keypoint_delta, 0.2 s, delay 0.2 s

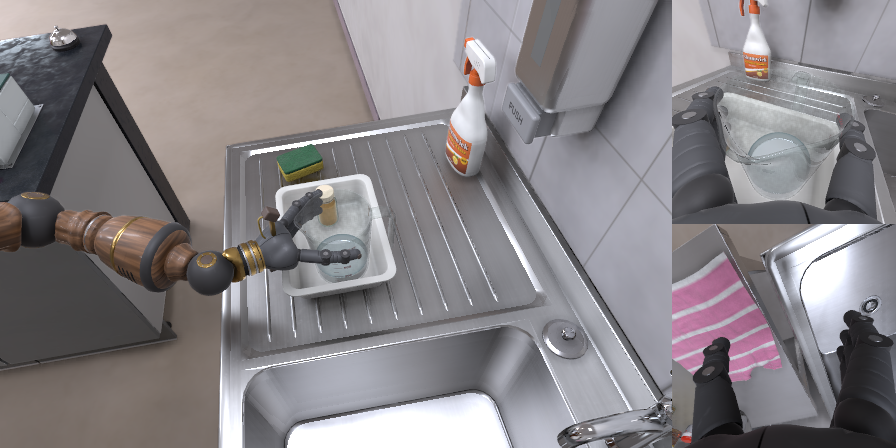R -75 622 -374, 0 100 0, 17 0 99, 126, tips 0 -75 145, 23 74 147, 0 74 147, -23 74 147. L -59 619 496, 87 14 47, 47 0 -88, 126, tips 0 73 145, 23 -74 146, 0 -74 146, -23 -74 146. Camera 1735, -7 77 63, 100 8 0

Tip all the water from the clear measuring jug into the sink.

R500500500 L500500501491501516508501484t500472507i500520505m500520504r500519505
